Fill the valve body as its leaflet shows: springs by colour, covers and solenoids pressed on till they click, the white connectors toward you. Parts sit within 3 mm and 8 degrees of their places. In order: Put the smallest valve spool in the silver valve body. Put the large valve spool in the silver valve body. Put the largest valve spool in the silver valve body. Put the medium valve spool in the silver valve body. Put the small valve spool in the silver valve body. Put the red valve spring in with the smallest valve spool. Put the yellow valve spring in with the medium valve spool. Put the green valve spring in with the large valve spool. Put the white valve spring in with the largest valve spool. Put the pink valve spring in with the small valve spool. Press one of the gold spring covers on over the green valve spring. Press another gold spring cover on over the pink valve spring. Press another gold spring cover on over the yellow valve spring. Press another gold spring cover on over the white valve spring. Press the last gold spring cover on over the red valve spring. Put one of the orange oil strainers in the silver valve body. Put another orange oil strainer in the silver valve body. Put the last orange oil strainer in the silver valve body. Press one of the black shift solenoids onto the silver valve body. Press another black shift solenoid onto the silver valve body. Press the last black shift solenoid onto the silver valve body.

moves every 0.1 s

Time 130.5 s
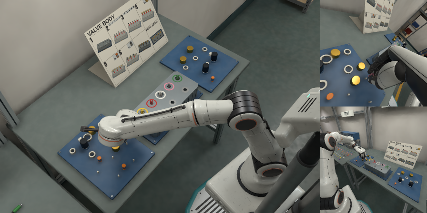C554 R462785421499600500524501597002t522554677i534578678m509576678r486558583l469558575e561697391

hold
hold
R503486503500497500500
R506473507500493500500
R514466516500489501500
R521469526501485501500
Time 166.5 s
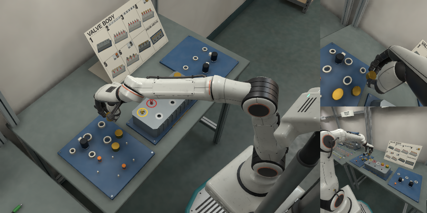C554 R449777443498600501422498563024t522543676i534588678m509588678r485561579l469560572e574692400

R548485511
R548485511
R547486511
R545489510
R540493509
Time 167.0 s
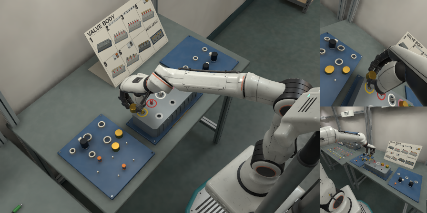C554 R471771449498600501422498562024t522543676i534588677m509588678r485561579l469560572e596687394

R529500507
R518506505
R508506502
R503502501
hold
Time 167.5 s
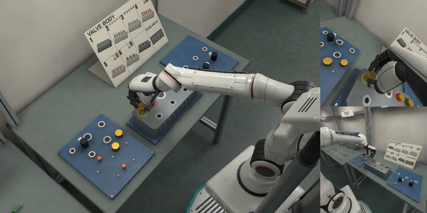C554 R479772451499600501422499563024t522543676i534588677m509588678r485561579l469560572e601687392

hold
hold
hold
R501500500
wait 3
R501504500501500501500
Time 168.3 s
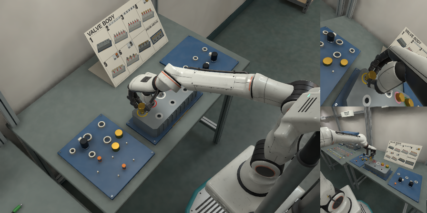C554 R479772451500600501422499563024t522543676i534588677m509588678r485561579l469560572e601687392

R501509500
R501511500
R501511500
R501509500
R501506500
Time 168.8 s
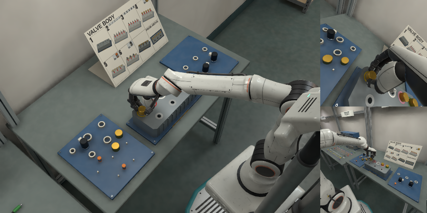C554 R479778451499600502422498563024t522543676i534588677m509588678r485561579l469560572e600687393

R501504500
R501504500
hold
hold
R501500500
